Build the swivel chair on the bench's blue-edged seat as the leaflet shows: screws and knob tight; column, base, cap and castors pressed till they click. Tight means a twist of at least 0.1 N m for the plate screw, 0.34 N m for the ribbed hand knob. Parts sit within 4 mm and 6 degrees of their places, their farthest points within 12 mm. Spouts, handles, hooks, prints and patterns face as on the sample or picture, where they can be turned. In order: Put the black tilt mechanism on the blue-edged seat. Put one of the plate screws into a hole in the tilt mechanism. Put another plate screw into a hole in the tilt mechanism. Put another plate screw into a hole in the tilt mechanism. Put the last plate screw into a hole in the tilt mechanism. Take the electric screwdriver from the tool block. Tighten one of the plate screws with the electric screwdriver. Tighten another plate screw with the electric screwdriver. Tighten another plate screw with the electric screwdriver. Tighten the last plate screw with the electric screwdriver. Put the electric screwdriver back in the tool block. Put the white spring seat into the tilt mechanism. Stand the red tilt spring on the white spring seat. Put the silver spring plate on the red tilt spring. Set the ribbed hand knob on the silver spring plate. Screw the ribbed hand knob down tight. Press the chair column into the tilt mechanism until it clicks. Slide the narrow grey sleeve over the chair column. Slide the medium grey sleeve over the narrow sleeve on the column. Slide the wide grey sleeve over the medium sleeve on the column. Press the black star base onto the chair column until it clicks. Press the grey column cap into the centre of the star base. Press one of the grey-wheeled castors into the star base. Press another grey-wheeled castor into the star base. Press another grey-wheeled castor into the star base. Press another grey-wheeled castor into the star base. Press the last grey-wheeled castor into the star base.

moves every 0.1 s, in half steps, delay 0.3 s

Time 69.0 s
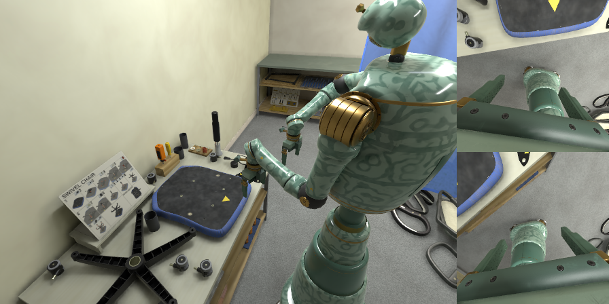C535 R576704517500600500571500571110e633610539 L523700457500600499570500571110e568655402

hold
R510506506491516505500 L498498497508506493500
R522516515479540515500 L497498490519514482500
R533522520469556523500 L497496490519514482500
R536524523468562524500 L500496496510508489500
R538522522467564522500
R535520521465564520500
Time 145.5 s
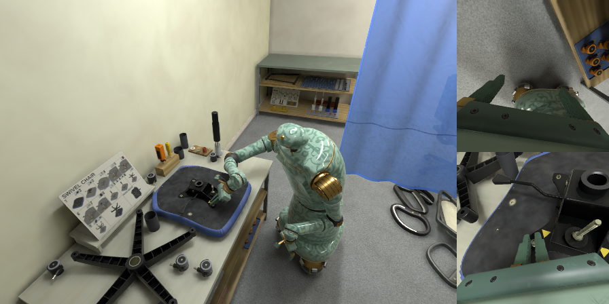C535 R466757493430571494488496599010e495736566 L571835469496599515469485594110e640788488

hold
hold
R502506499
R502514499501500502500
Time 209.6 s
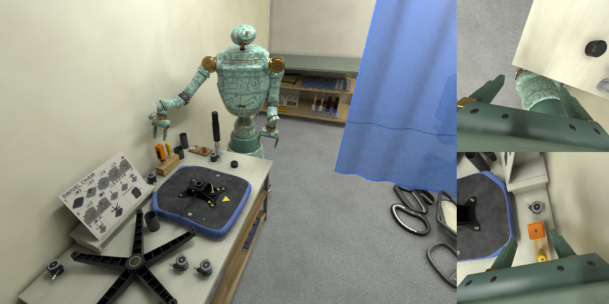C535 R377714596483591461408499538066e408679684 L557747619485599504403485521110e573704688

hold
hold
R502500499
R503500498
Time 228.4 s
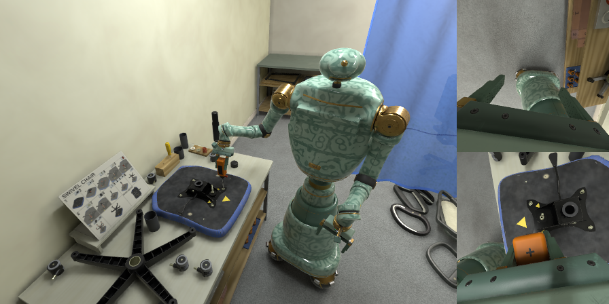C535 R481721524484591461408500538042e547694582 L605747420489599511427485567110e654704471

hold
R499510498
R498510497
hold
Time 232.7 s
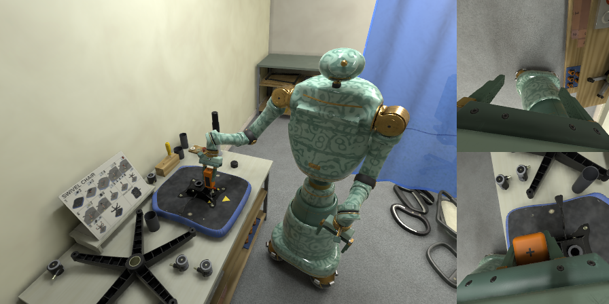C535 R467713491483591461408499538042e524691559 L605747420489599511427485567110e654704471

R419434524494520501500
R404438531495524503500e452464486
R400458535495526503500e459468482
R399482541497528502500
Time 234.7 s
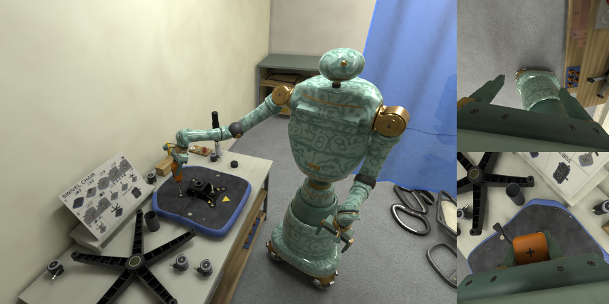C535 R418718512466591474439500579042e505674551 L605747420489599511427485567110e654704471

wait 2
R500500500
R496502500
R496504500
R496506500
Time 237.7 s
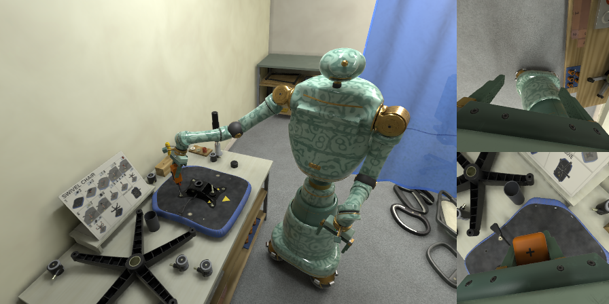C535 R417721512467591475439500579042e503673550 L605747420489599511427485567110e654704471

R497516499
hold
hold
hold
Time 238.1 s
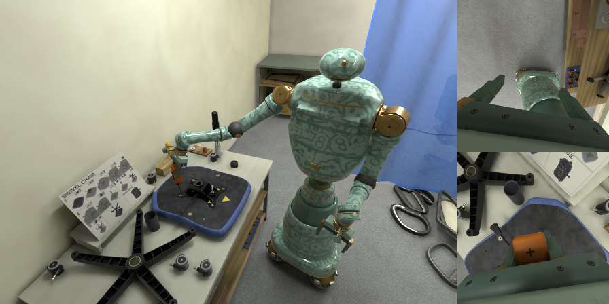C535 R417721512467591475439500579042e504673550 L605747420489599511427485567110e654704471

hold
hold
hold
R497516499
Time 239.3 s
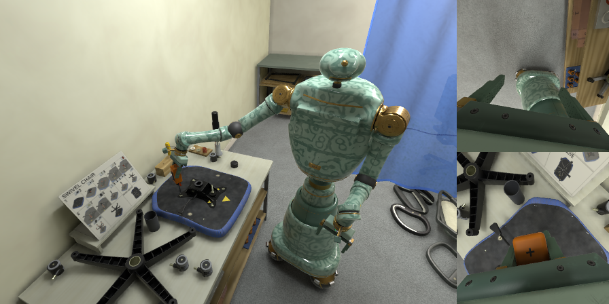C535 R417722512467591474438500579042e503673550 L605747420489599511427485567110e654704471

hold
hold
hold
hold
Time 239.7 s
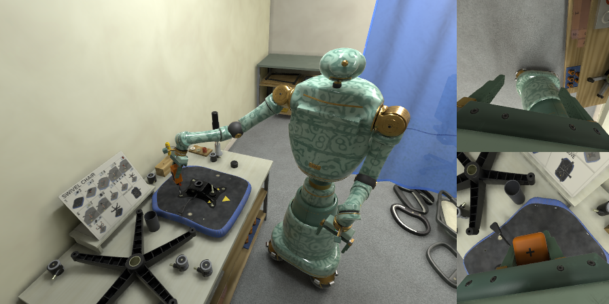C535 R417722512467591474437500578042e503673550 L605747420489599511427485567110e654704471

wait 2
R497512499499498503500
R499506498499494503500
R499498498
R499490498
R499488498
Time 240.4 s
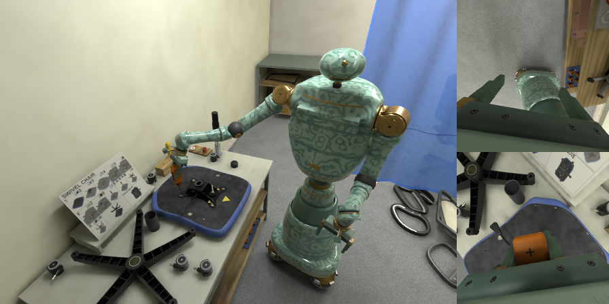C535 R417722512468591474437500578042e503673550 L605747420489599511427485567110e654704471

hold
R501496502499498503500
hold
hold
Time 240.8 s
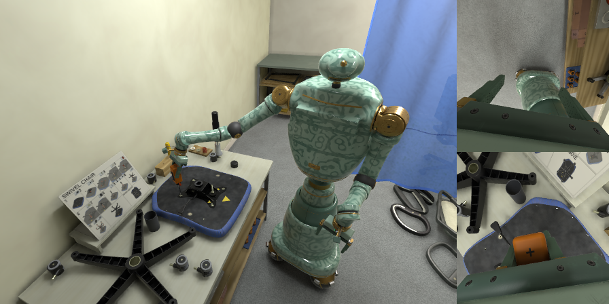C535 R417721512468591473436500577042e503673550 L605747420489599511427485567110e653704471

R509466534501520502500
R519438572502542503500
R534444605501552506500
R542472619500554504500
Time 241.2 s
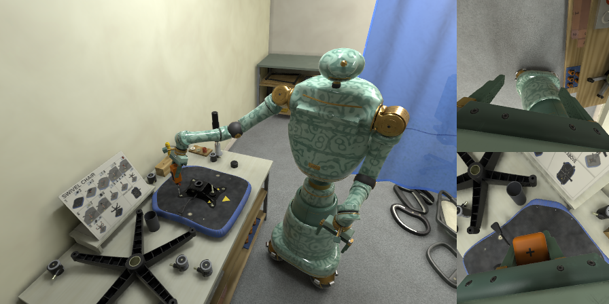C535 R417721512467590473435499576042e504673551 L605747420489599511427485567110e654704471

R556500620497554499500e563544560
R563516607495550496500
R545516569498534497500
R518504527
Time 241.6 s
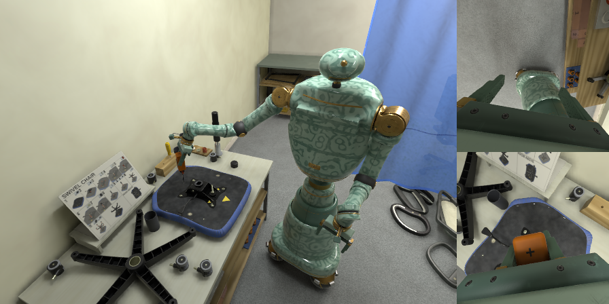C535 R423711531457589486464497593042e512680565 L605747420489599511427485567110e654704471

hold
hold
R505514504501498497500
R507528508500498496500
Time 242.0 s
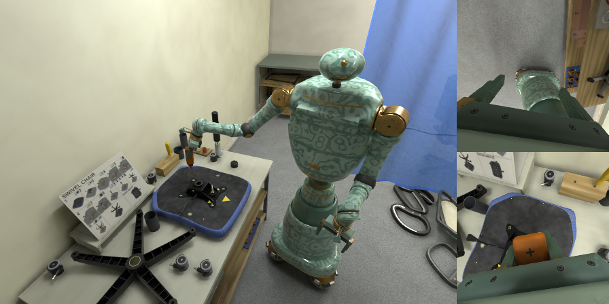C535 R431714546456590495488499599042e521686571 L605747420489599511427485567110e654704471

R501530506
R498522504
R498510501
R500502500500498500500
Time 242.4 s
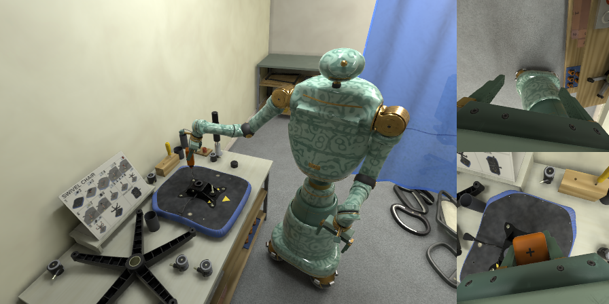C535 R432717547458590495487500599042e521686571 L605747420489599511427485567110e654704471

hold
hold
hold
hold
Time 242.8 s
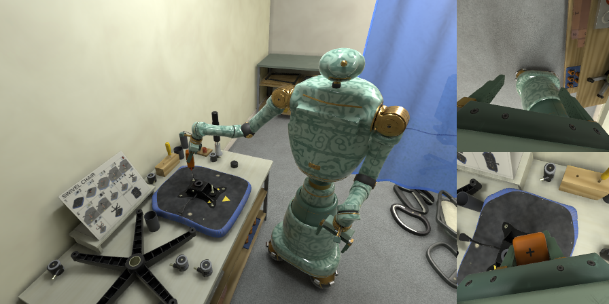C535 R431720547458591495487500599042e521686571 L605747420489599511427485567110e654704471

R498500501
R497502502
R497504502
hold
R498506501
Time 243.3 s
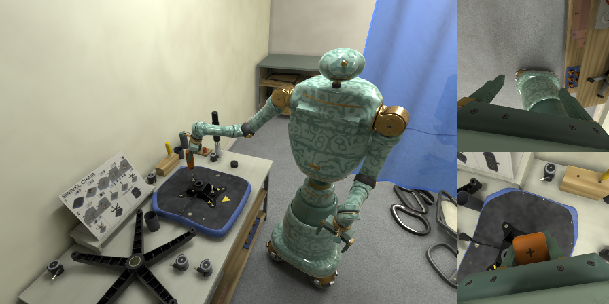C535 R431720547459591494486500599042e521686571 L605747420489599511427485567110e654704471

hold
hold
hold
R497508502
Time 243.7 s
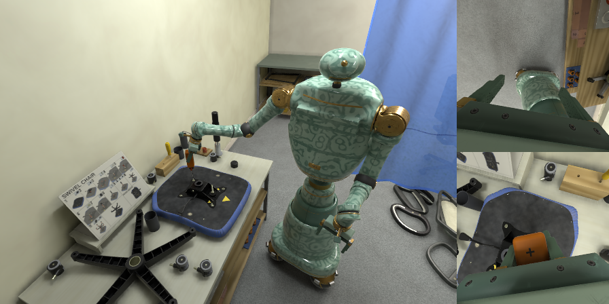C535 R431720547459591494486500599042e521686571 L605747420489599511427485567110e654704471

R497510502
R498512501
hold
R498512501
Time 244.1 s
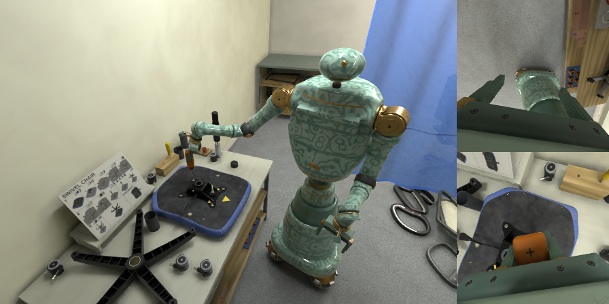C535 R431720547459591494486500599042e521686571 L605747420489599511427485567110e654704471

R498514501
hold
hold
hold
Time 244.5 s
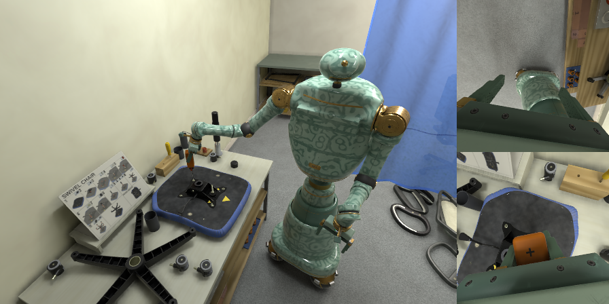C535 R431720547459591494486500599042e521686571 L605747420489599511427485567110e654704471

R497514502
hold
hold
R498514501
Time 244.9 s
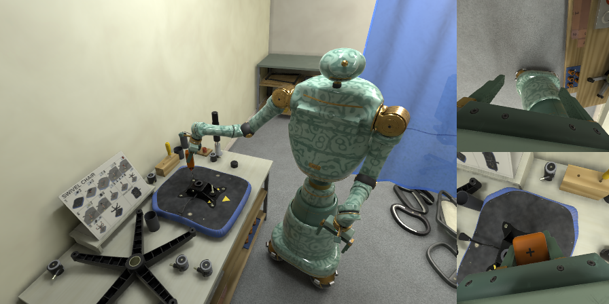C535 R431721547459591494486500599042e521686571 L605747420489599511427485567110e654704471

hold
hold
hold
hold
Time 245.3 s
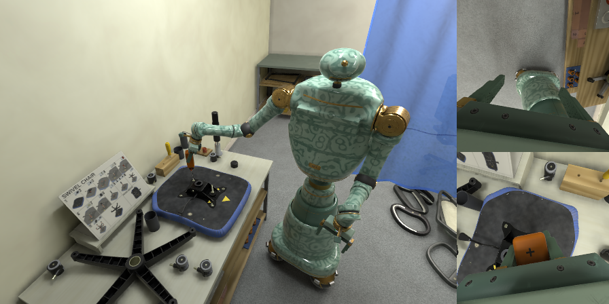C535 R431721547459591494486500599042e521686571 L605747420489599511427485567110e654704471

R498514501
hold
hold
R497514502
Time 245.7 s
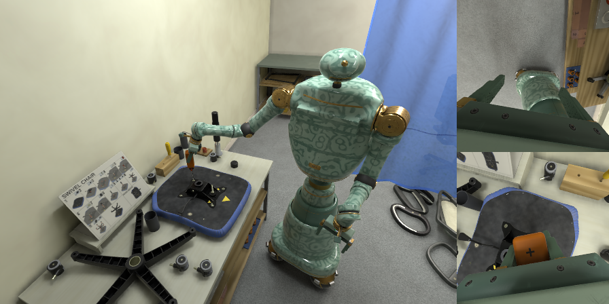C535 R431721547459591494486500599042e521686571 L605747420489599511427485567110e654704471

hold
R498514501
hold
hold
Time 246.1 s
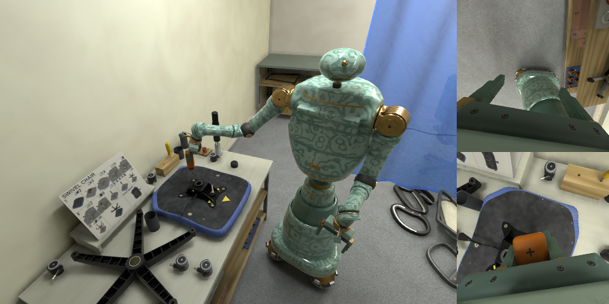C535 R431721547459591494486501599042e521686571 L605747420489599511427485567110e654704471

hold
R498514501
hold
R498514501
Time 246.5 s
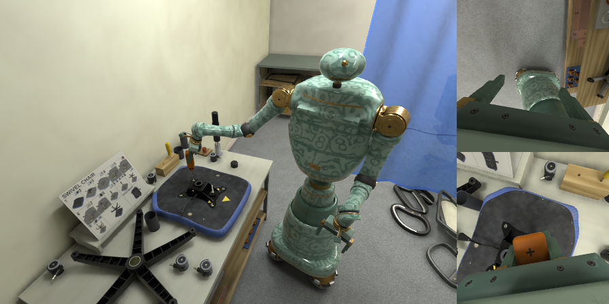C535 R431721547459591494486500599042e521686571 L605747420489599511427485567110e654704471

hold
hold
hold
hold
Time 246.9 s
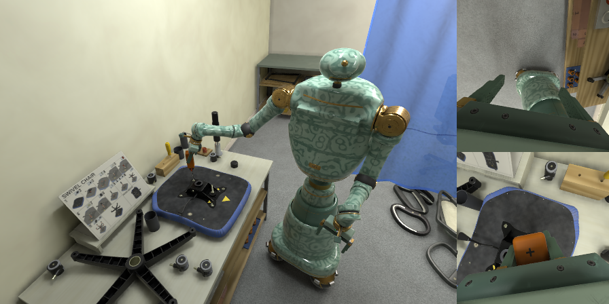C535 R431722547459591494486500599042e521686571 L605747420489599511427485567110e654704471

hold
R497514502
hold
hold
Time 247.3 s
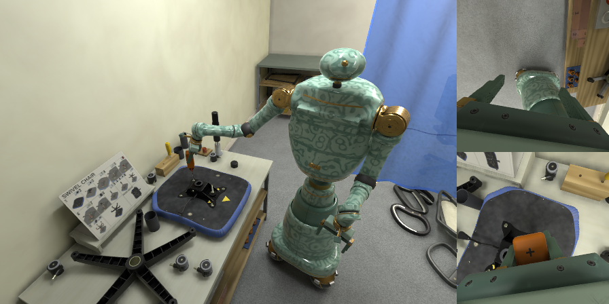C535 R431722547459591493484500599042e521686571 L605747420489599511427485567110e654704471

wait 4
R498510501501500502500
R498504501501496502500
R498496501501496502500
R498488501
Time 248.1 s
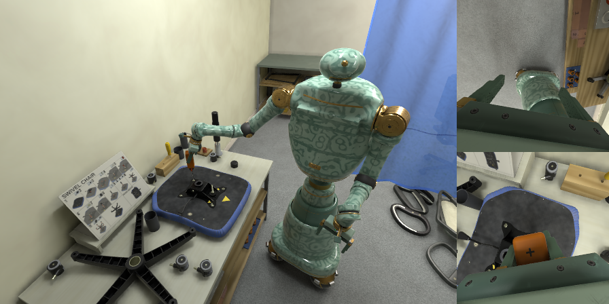C535 R431722547459591493485500599042e521686571 L605747420489599511427485567110e654704471

hold
hold
R503494501
hold
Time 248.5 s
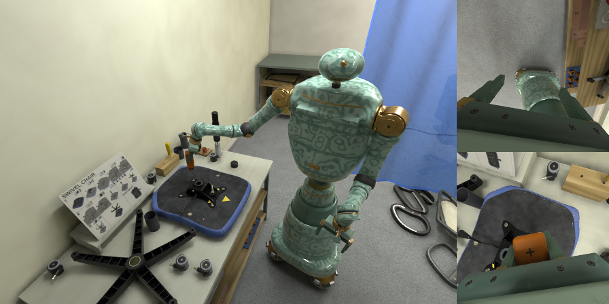C535 R431721547459591492483500598042e521686572 L605747420489599511427485567110e654704471

hold
hold
hold
hold
hold
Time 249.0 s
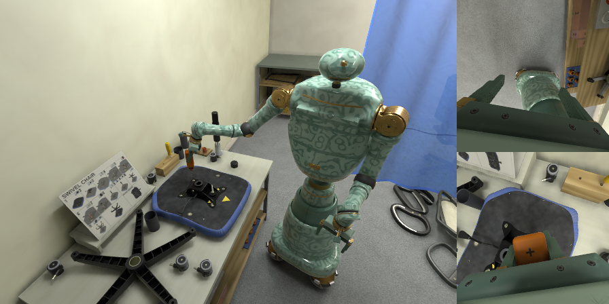C535 R431720547458591493483500598042e521686572 L605747420489599511427485567110e654704471

R491448501501500509500 L454488485493524495460
R479400503503500517500 L407476469485550490460
R465380507505500525500 L386468460482560490460
R458384511506500529500 L395470464482556490460
R454382513505502532500 L436480477489536493462
R454382513502502531500 L479492492
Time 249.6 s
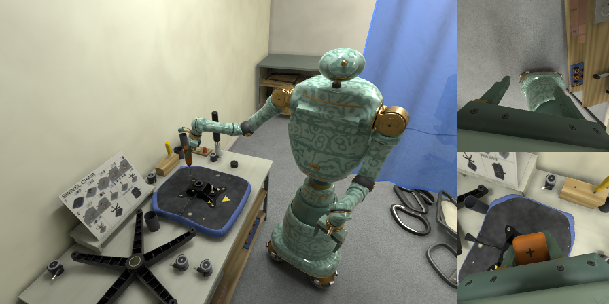C535 R428710548453588494483498598042e519684573 L595745417494600507440491579073e647703465

R455382515502502531500 L498498501
R455382517505502532500
R453384518507502531500
R456390516505500527500
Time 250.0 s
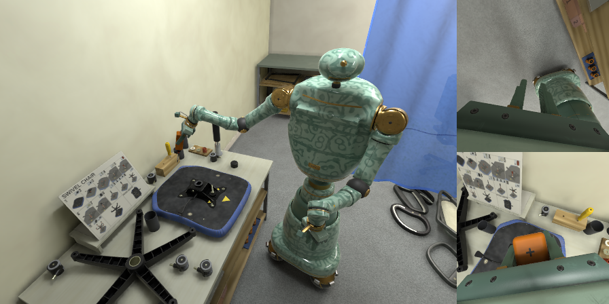C535 R418686550435576497485491598042e514678574 L581741412501600500462500593026e637698454

R476430510501500518500
hold
hold
R503498501
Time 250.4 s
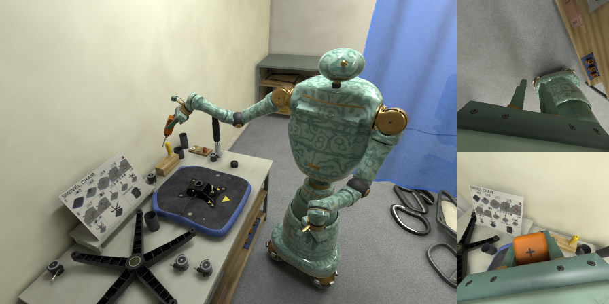C535 R408662553420560500488485598042e507670576 L581741412500600500462500593026e637698455

hold
B501501496
B503502489
B505503480
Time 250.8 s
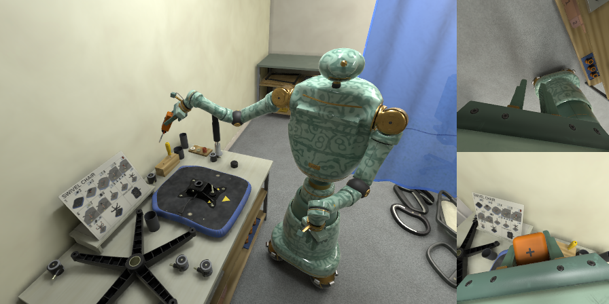C535 R407659554418558500489485598042e507669576 L581741412500600500462500593026e637698455

B508504473
R500498500 B510506465
B512507458
B514508451
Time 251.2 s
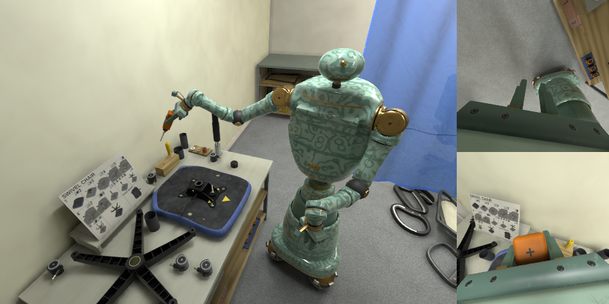C535 R408659559419558502492485599042e508669578 L577741412500600500465500594026e635698453

B516509444
B517509438
B518510433
B520511428
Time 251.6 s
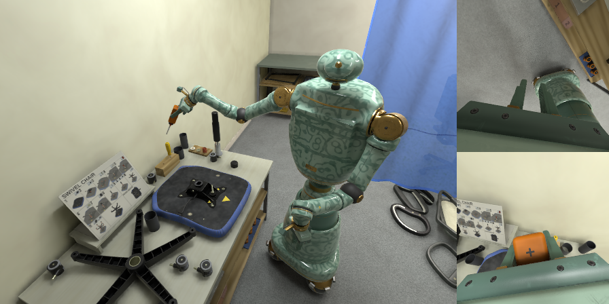C535 R413659579419558512504485599042e515669586 L563741413500600500477500597026e626698446

B522512424
B523512421
B523512418
B524512416
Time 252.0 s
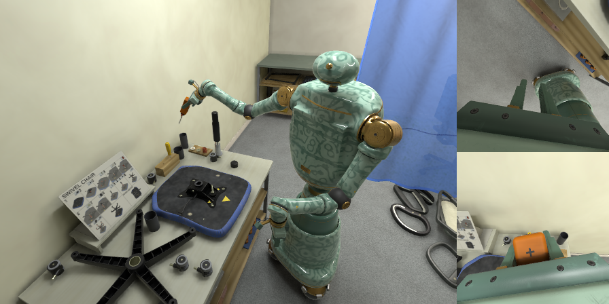C535 R427659610423558528523485596042e528669597 L541741418500600500496500600026e609698438

B524513415
B524513416
B524512415
B524512417
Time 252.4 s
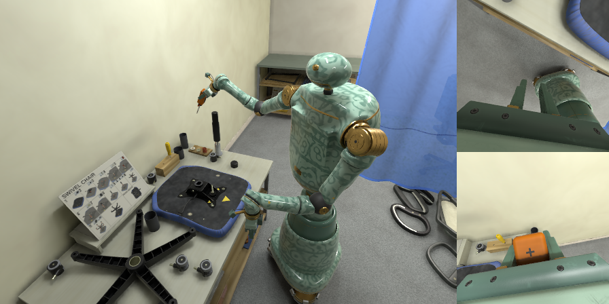C535 R451659644432558545546485588042e546669607 L516741429500600500520500598026e587698433

B523512419
B522512423
B521511427
B519511430
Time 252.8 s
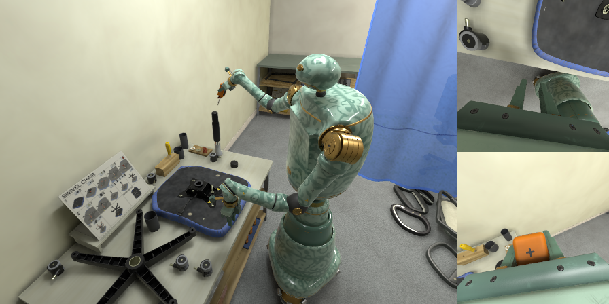C535 R484659671446558561566485574042e567669612 L493741447500600500544500590026e563698433

B518510436
B517509441
B515508448
B512507455
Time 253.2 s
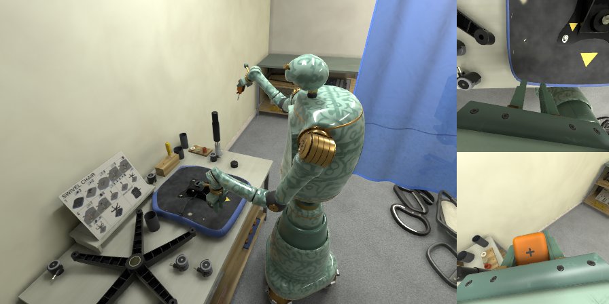C535 R518659688460558571581485557042e586669612 L478741467500600500563500578026e543698439

B510506461
B508505469
B507504477
B505503485
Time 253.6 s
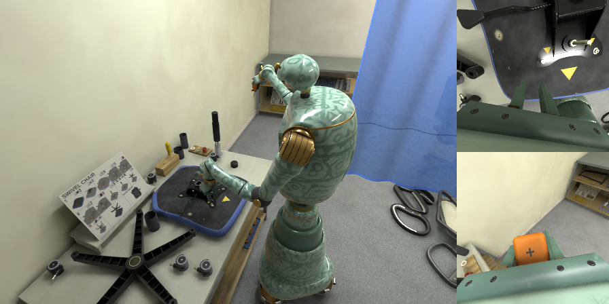C535 R545659695472558577589485544042e600669609 L470741484500600500574500567026e529698445

hold
hold
hold
hold
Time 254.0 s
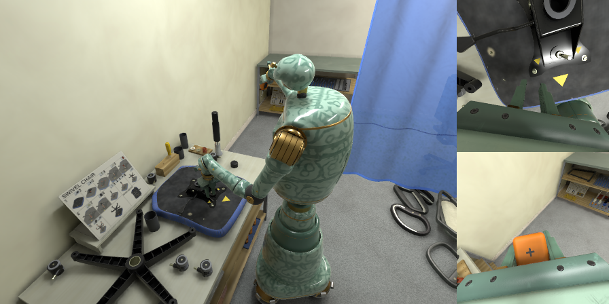C535 R557659697478558578592485537042e605669607 L467741492500600500579500561026e523698449

hold
L501542502500502500495
L500582504
L500586500
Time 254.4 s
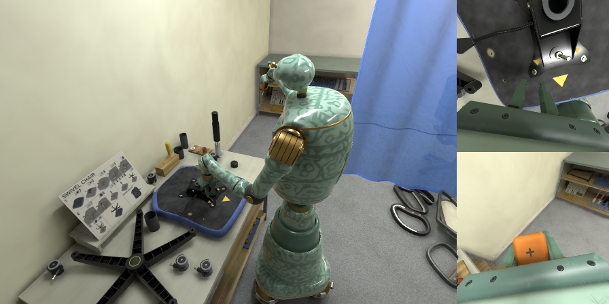C535 R557659697478558578592485537042e606669607 L467741492500600500579500561026e523698449

L500564500
L500544500
L500530500
L501516497
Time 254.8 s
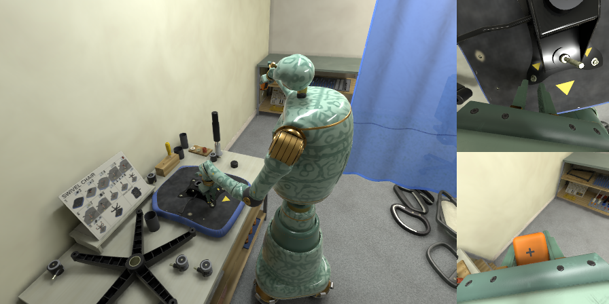C535 R557659697478558578592485537042e606669607 L467754493500600499580500560021e521698445

hold
hold
L500498500502500499494
hold
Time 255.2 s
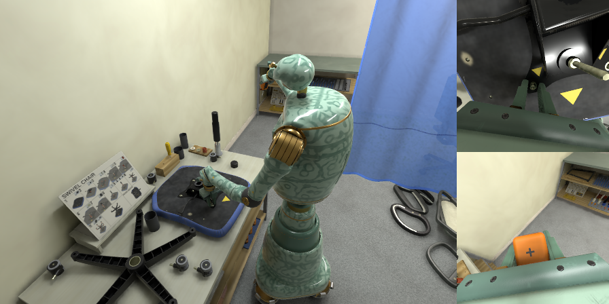C535 R557659697478558578592485537042e606669607 L467761493500600499580500560021e519698444

L500500500500500500495
hold
L501500497500500500497
hold
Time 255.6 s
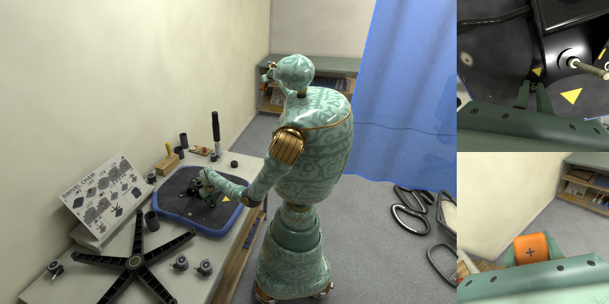C535 R557659697478558578592485537042e606669607 L467761493501600500580499560015e519698444

L501500497500500500497
hold
L501500497500502500500
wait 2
L502498499
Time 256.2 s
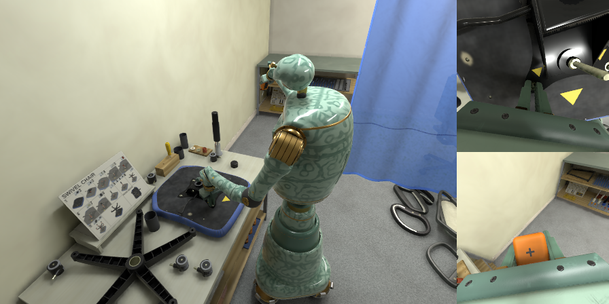C535 R557659697478558578592485537042e606669607 L467761493500600500580500561010e519698444

L502494499
L502490499
L502484499
L502480499
L502498499
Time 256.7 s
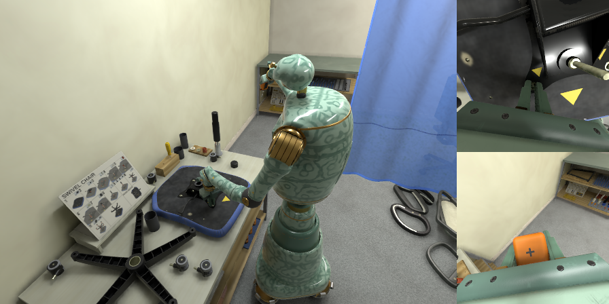C535 R557659697478558578592485537042e606669607 L467761493500600500580500560010e520698444

hold
L500498500
hold
hold
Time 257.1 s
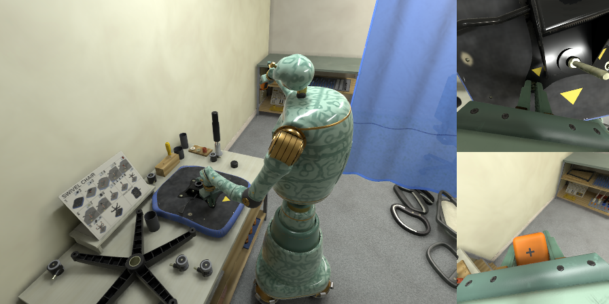C535 R557659697478558579592485537042e605669607 L467761493500600500580500560010e520698444

hold
L500496500500500500495
L500494500500496500500
L500492500502474499500
L498492501502448499500
